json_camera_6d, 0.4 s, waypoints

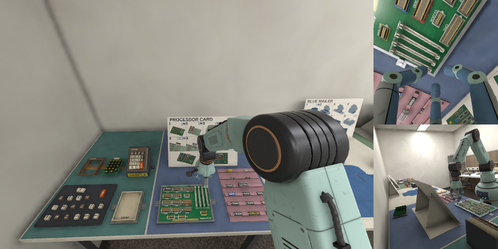R 84 281 697, -1 83 56, -3 -56 83, 33, tips 0 -24 147, 21 12 147, -21 12 147. Base. Camera 690, 0 -83 -56
{"arm": {"position": [0.084, 0.281, 0.697], "rotation": [-0.999, 0.011, -0.033, -0.033, -0.561, 0.827], "gripper": 0.033, "thumb": [0.000, -0.024, 0.147], "index": [0.021, 0.012, 0.147], "middle": [-0.021, 0.012, 0.147]}, "base": [0.000, 0.000, 0.000]}

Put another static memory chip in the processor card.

{"arm": {"position": [0.222, 0.285, 0.710], "rotation": [-0.999, 0.016, -0.032, -0.035, -0.560, 0.827], "gripper": 0.032, "thumb": [0.000, -0.025, 0.147], "index": [0.021, 0.012, 0.147], "middle": [-0.020, 0.012, 0.146]}, "base": [0.000, 0.000, 0.000]}
